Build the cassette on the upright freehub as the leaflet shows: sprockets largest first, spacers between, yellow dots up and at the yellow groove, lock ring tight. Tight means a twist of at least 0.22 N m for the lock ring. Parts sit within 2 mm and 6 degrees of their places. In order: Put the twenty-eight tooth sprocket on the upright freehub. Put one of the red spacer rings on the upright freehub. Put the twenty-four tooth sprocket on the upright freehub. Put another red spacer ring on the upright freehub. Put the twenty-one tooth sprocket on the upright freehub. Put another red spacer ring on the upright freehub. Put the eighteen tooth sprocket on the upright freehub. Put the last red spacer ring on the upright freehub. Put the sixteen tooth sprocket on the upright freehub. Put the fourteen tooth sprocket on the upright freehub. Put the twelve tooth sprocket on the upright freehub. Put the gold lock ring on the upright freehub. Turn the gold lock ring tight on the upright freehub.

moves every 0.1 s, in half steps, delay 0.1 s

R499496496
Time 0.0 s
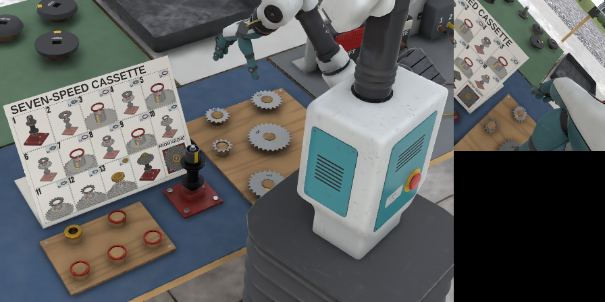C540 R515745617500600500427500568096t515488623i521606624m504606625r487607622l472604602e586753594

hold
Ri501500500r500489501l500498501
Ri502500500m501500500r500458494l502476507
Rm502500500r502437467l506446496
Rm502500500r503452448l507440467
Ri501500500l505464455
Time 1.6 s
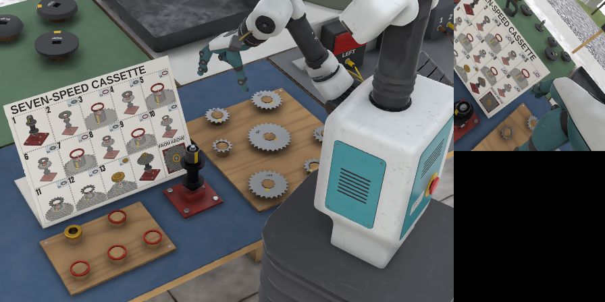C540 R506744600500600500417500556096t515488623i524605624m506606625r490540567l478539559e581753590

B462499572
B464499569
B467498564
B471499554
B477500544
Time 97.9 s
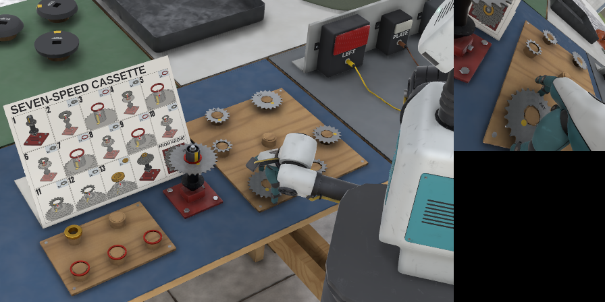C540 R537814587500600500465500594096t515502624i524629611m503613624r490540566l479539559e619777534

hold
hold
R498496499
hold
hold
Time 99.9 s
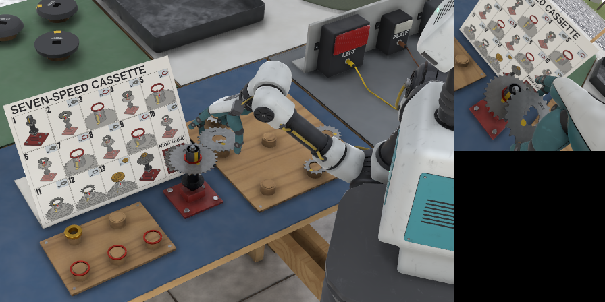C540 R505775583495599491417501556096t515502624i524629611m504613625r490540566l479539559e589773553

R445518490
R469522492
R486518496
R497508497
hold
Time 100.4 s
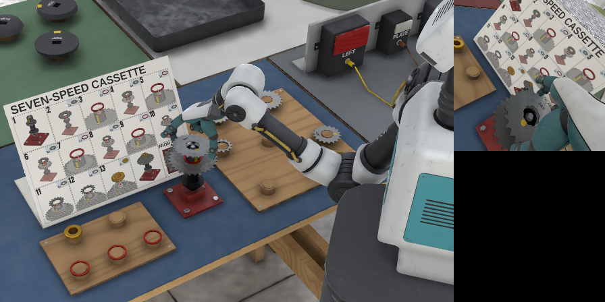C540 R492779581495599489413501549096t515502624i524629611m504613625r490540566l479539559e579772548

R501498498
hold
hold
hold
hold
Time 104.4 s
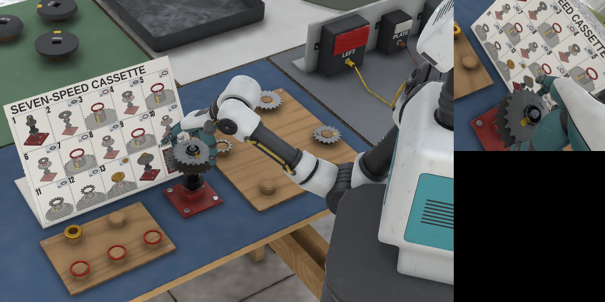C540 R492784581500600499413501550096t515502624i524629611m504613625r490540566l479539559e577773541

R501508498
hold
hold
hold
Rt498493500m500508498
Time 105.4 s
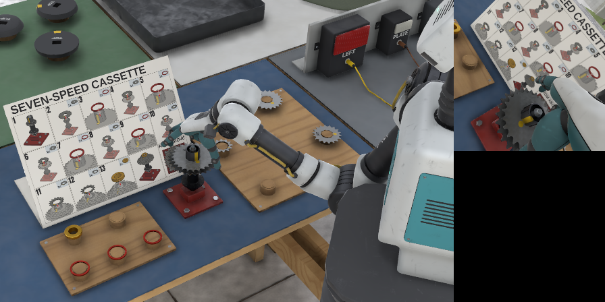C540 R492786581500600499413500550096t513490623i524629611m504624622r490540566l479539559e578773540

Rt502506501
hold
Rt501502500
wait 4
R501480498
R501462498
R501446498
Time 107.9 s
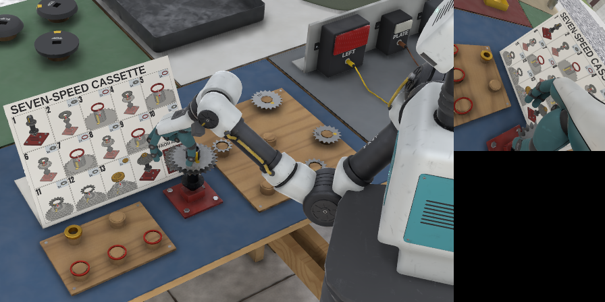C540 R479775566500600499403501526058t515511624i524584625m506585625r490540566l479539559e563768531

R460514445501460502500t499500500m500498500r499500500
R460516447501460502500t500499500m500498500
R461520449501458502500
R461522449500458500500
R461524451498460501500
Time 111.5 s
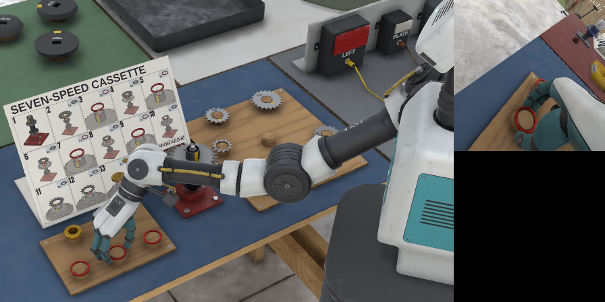C540 R450813531499600499427498432039t515521624i524575625m506574625r490540565l479539558e541750528

R501484498r500500497l500500498
R503478497l500501498
R502478499t500504500r500501498
Ri500497500l500501499
hold
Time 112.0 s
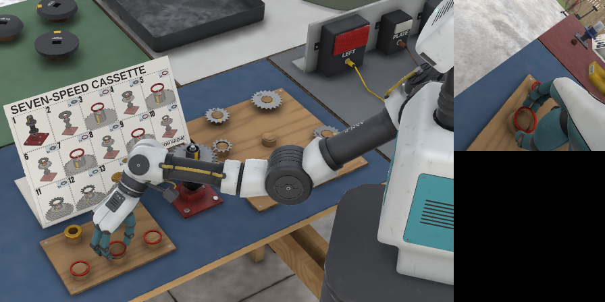C540 R450810531498600499427498432038t515521624i524574626m506574625r490541561l479540555e541750528

Rt501505499m500497500
R501496498
R501494498
R503480497
R506460498
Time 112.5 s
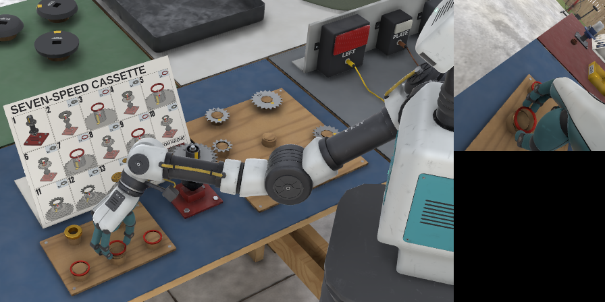C540 R450809531499600499427498432038t515521624i524574626m506573625r490541560l478541555e541750528

R513436503498502499500
R523418508
R539408520498504499500
R554410529497508497500
R566418542496508495500
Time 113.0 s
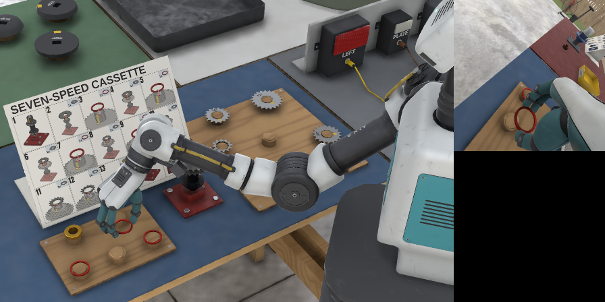C540 R456792534499600498425497434038t516521624i524574626m506573625r490541560l478541555e545754527

R572430551496508495500
R573442563496508495500
R572452571496508495500
R566462581496508495500
R562470589497508497500
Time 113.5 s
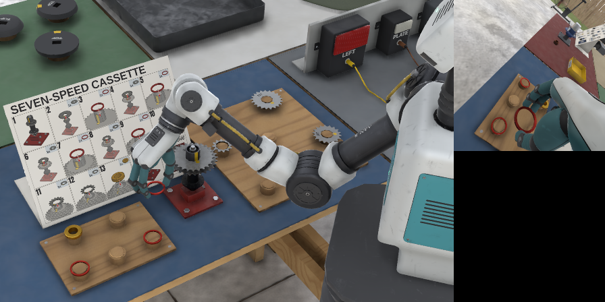C540 R473777549502600495420498439038t516521624i524574626m506573625r490541560l478541555e554761537

R557480594495508497500
R553486595495508497500
R547494595497506497500
R542502590497504497500
R531512574
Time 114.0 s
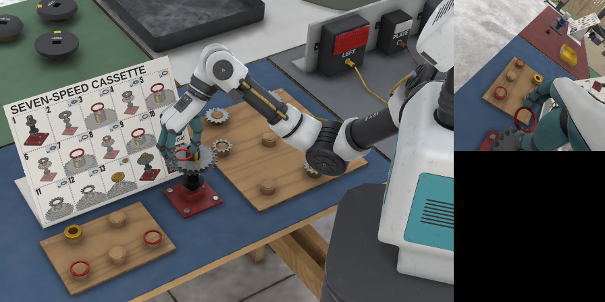C540 R486774573503600492417498445038t516521624i524574626m506573625r490541560l478541555e567761562

R524518558
R514520536500502500500
R507518517
R503510503
hold
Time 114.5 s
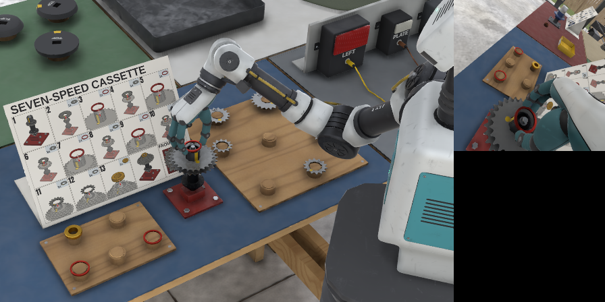C540 R490779584504599490416498446038t516521624i524574626m506573625r490541560l478541555e575758572

hold
Rt500505499i499497499
hold
hold
R503500497502500501500
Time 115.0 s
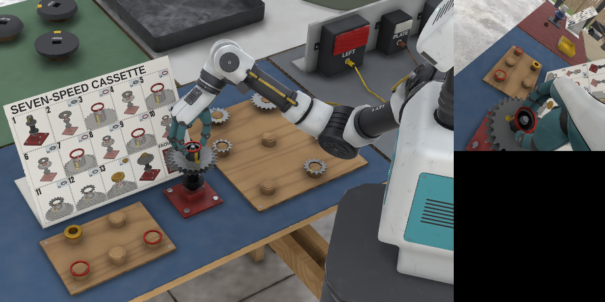C540 R491779584504599491416498446038t515521624i524573625m506573625r490541560l478541555e575758572

hold
hold
R501496498501500502500
hold
hold
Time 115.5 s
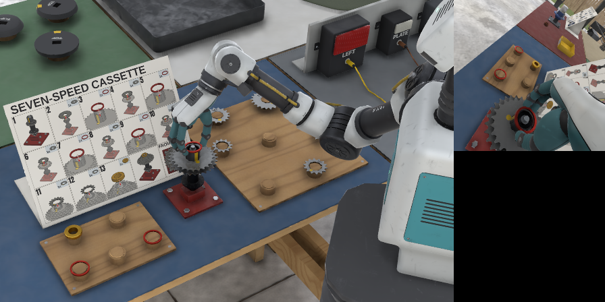C540 R491780584503600492416498446038t515521624i524573625m506573625r490541560l478541555e576759572

R501498498
R501500496502500501500
hold
R501498496
R501498498
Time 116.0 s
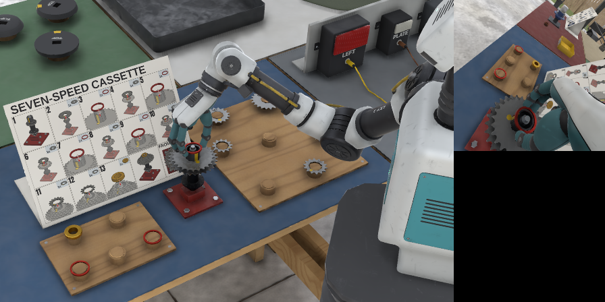C540 R491780584502600493416498446038t515521624i524573625m506573625r490541560l478541555e576759572

R503500495
R503500495502500501500
R503498495505500505500
R503498495508500506500
R503500497508500506500
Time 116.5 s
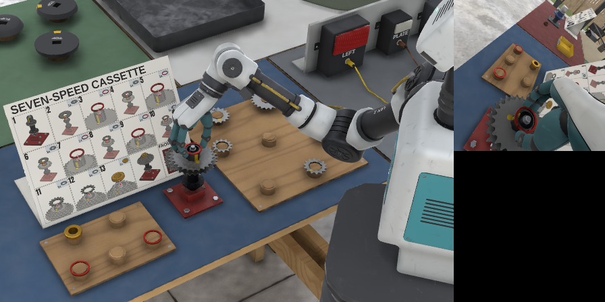C540 R491781584500600495416497446038t515521624i524573625m506573625r490541560l478541555e577760572

hold
R501498498
hold
hold
R501506498499500498500
R499514498499500496500
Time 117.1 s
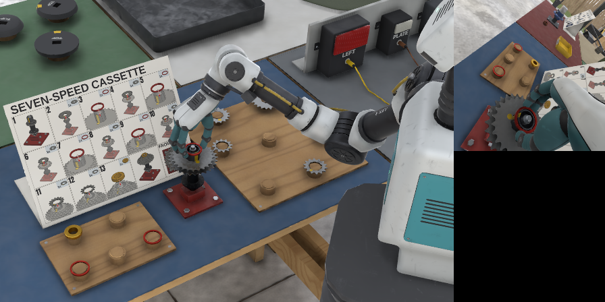C540 R491781584498600498416497446038t515521624i524573625m506573625r490541560l478541555e579761571

R499516498
R501510498
R501504498
hold
hold
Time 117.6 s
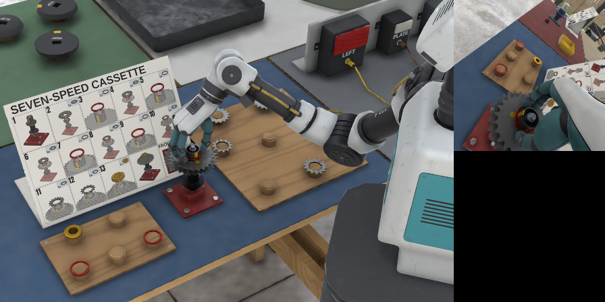C540 R491785584500600497416498446038t515521624i524573625m506573625r490541560l478541555e578761570

Rt500502500i500499500m500499500
Rt500499500i500499500m500499500
Rt500498500i500502500m500502500
Rt500496500i500504500m500505500
Ri500504500
Rt500497500
Rt500497500
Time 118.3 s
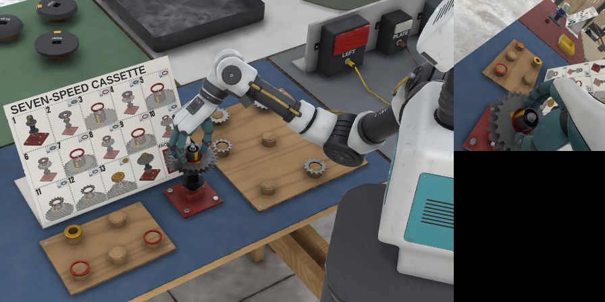C540 R491785584500600497416498446045t515518624i524577625m506577625r490541560l478541555e578761570

Rm500501500
R501490498
R501474498t500498500
R501458498t500499500m500501500r500500501l500500501
R501448498r500500502l500499502
R501450498l501498503
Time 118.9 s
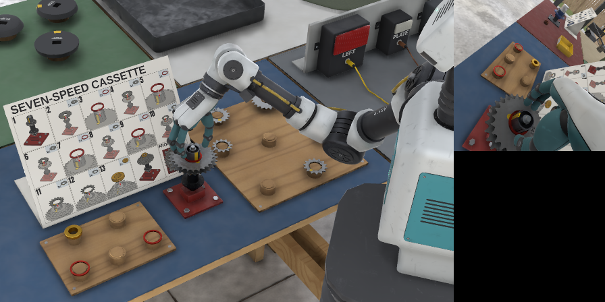C540 R491780584500600497416498446048t515515624i524578625m506579625r490541561l478541555e578760571

R501460498r500500502l501499503
R501476498m500499500r500500502l500500502
R499488498r500500502l500500502
R499494498r500500502
hold
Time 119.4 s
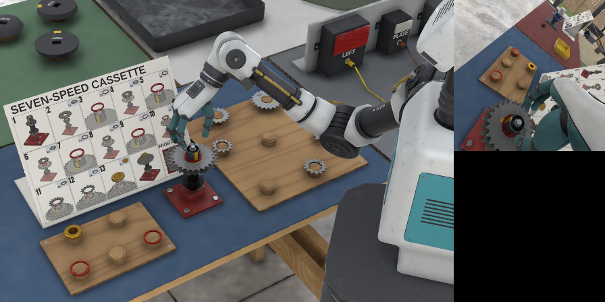C540 R491773584500600497416498446048t515515624i524578625m506578625r490541564l479539559e576758573

Rr500499501
R504496499t500495500i500506500m500506500
R510496512t500483501i500518500m500518500
R519498532t500476500i500523500m500526500
R533500557500508500500t500480499
R544502575500516500500
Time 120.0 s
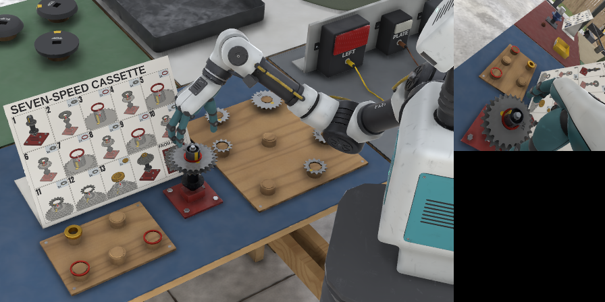C540 R493773588500600497416498446091t515494625i524600626m506600626r491540566l479539560e578757576

R552506589501532502500i500504499
R553510595501544502500m500501500
R555512599501552502500
R554514597502554499500
R554518597502556499500
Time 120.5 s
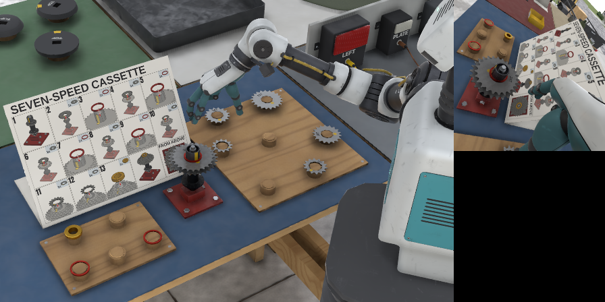C540 R506776612498600497403498476096t515489623i524604625m506606625r491540566l479539560e599747591

R554520597502556499500
R554524597502556501500
R552526596502556501500
R551530594502556499500
R551530594502556499500
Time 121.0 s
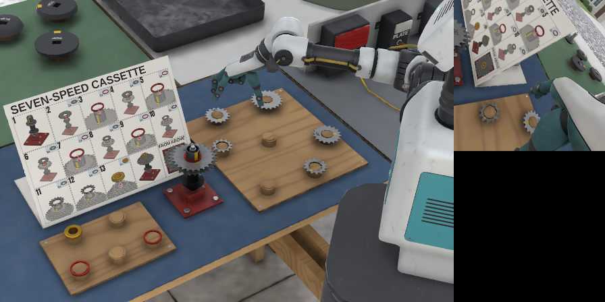C540 R519783637497600499403498525096t515489623i524604625m506606625r491540566l479539560e616734598

R550534592502556499500
R550536592502556499500
R550542592501556498500
R547546589501552498500
R544550583502540499500
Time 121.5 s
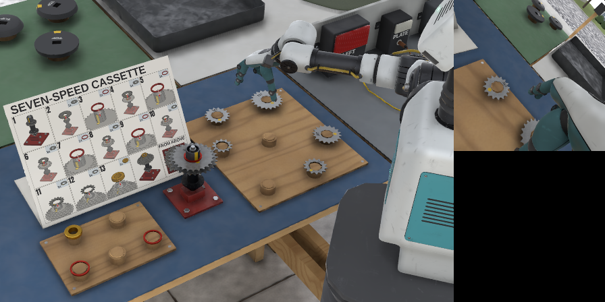C540 R532792661498600501426498567096t515489623i524604625m506606625r491540566l479539560e617737597

R539554574502528499500
R532554555
R523550539
R512538522
R504526507502500499500
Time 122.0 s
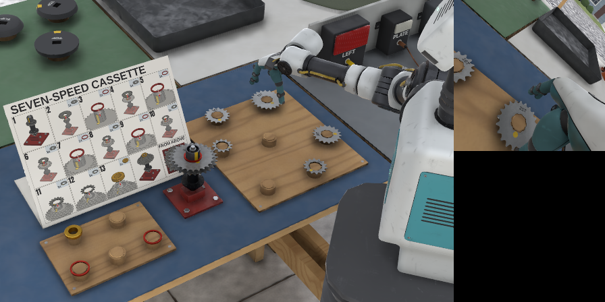C540 R541806677498600501438498578096t515489623i524604625m506606625r491540566l479539560e606744593

R501512498
hold
hold
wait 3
R498496494
hold
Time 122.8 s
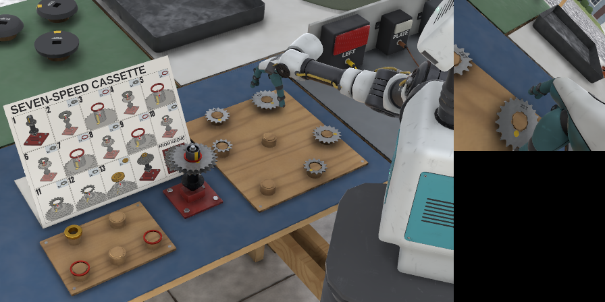C540 R541809678499600502438498578096t515489623i524604625m506606625r491540566l479539560e602745592

hold
hold
R501502498
R499510498
R499516498
R499516496499502498500
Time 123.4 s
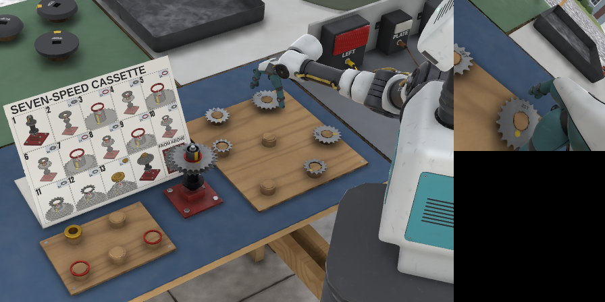C540 R541810678498600502438498578096t515489623i524604625m506606625r491540566l479539560e601746592

R501510496
R501506496
hold
R501498498
hold
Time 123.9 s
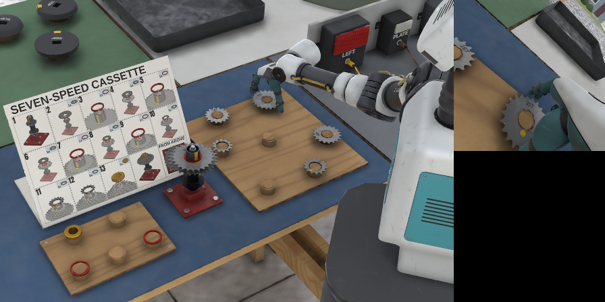C540 R540813678499600501439499579096t515489623i524604625m506606625r491540566l479539560e597747591

R501496496
hold
Rt500509502i500489501m500489500
hold
Rt500507501i500496500m500491500
Rt500499500i500503500m500501500
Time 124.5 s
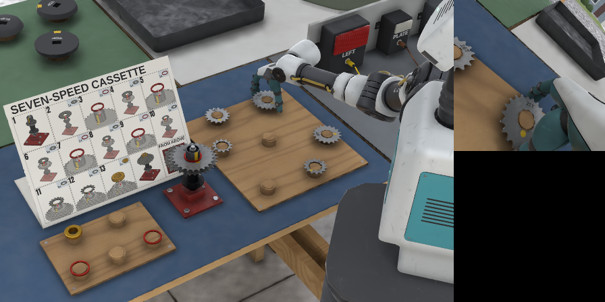C540 R540814678499600501439499579087t515495625i524595626m506597626r491540566l479539560e597747591

Rt500504501i500499500m500499500l500500499
Rt500507501i500497500m500497500r500500497l500500497
R501492496l501500497
R501488496t500506501i500497501r500500497
R501482498t500506501m500496500r500500497l501501498
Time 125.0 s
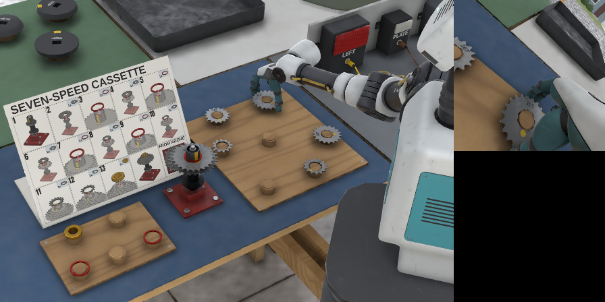C540 R540813678499600501439499579085t515497625i524596626m506596625r491540563l479539557e598747591

R501476498l500500498
R501478496r500500497l500500498
R501484496
Rr499501498l500501498
hold
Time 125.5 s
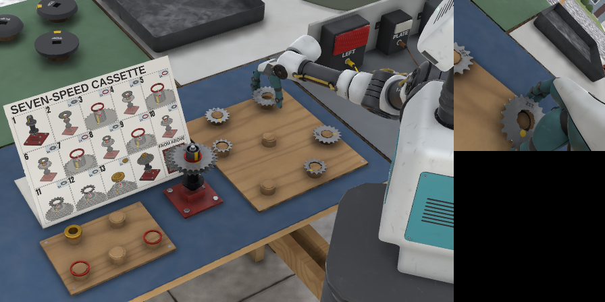C540 R540810678499600501439499579084t515497625i524596626m506596625r491540559l479539554e600746592

hold
R500478494i499497500r500501499l500501499
R499458488
R491436475
R482426459
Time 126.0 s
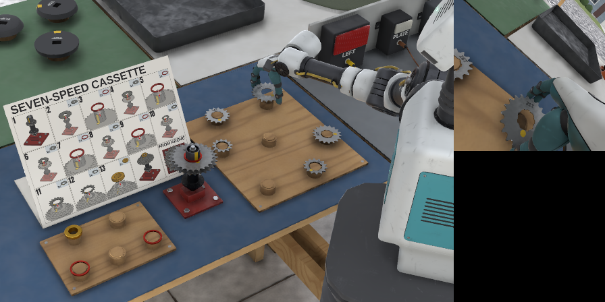C540 R540805677499600502439498579084t515497625i524596626m506596625r490541558l478541552e603745593

R471422440499502502500
R465426425497504503500
R459434414497506503500
R454440409497506503500
R451448406495506504500
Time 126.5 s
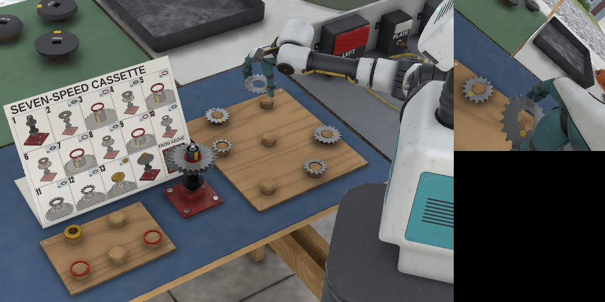C540 R532788660498600501441498581084t515497625i524596626m506596625r490541558l478541552e615739596

R450454404495506504500
R450460404497506503500
R450462402497506503500
R450466402497506505500
R450468402497506503500
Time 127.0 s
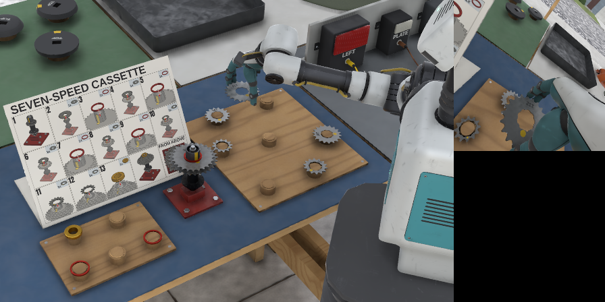C540 R519778637494600499446498584084t515497625i524596626m506596625r490541558l478541552e612746592

R447472400497506503500
R447474399497506503500
R447480399497506503500
R448482396497506503500
R449488398499506502500
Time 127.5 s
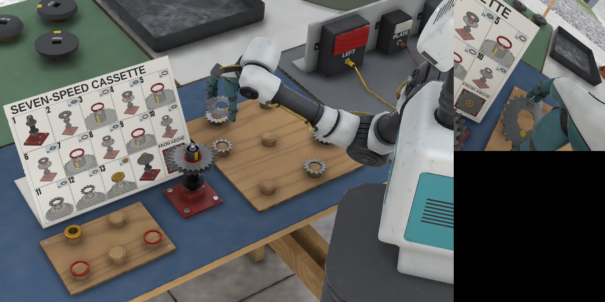C540 R506772612491599496451499587084t515497625i524596626m506596625r490541558l478541552e591764572

R449492398499506502500
R450502402499504502500
R454510411
R466522429
R475530447
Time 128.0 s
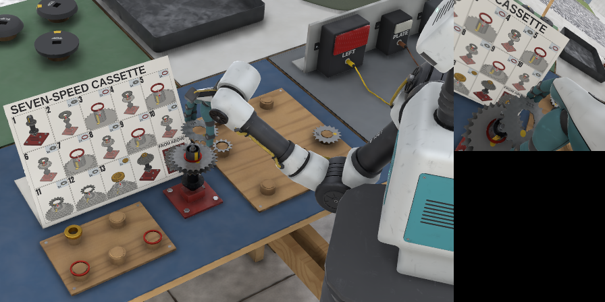C540 R493773589489599496454499589084t515497625i524596626m506596625r490541558l478541552e571770542

R488530470
R496522485
R500512494
hold
hold
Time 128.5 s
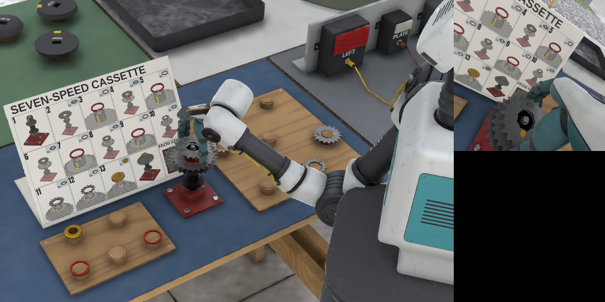C540 R491780584489599496454499589084t515497625i524596626m506596625r490541558l478541552e570771533

hold
R499498498499500498500
R500498500501500496500
R500498500501500496500
hold
Rt499506501i500497501r500501499
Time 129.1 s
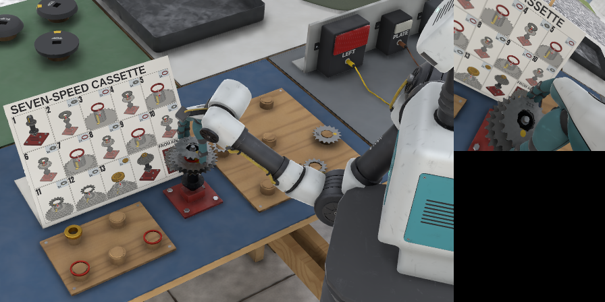C540 R491780584491599496454500589084t515497625i524596626m506596625r490541558l478541552e569771533

hold
hold
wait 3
R502496499
hold
hold
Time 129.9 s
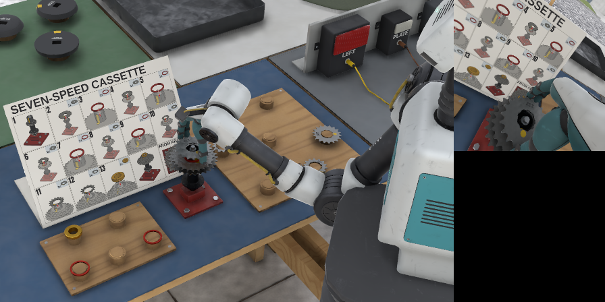C540 R491780584491600496453500589084t514497625i524596626m506596625r490542557l478541552e569771533

hold
R503498497499502504500
R503500497498504507500
Rt501506501i500497500
R502498499
R501498498501500502500
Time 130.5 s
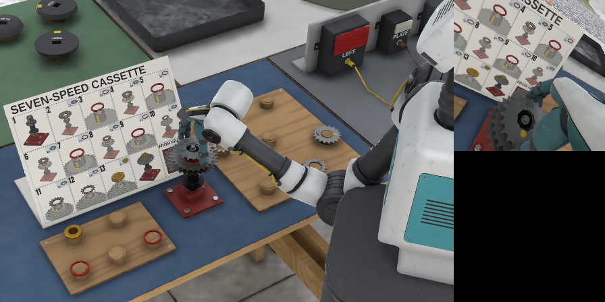C540 R491780584488599495455499589084t514497625i524596626m506596625r490542557l478541552e571772533

hold
R499498496
R497496497
hold
R499496496501500498500
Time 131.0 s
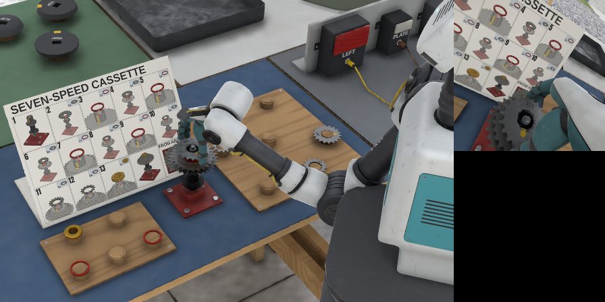C540 R491781584487599495455499589084t515496625i524596626m506596625r490542557l478541552e571772533

hold
R499498498503500497500
R501500498503500495500
R501498496503500495500
R501498496503500495500
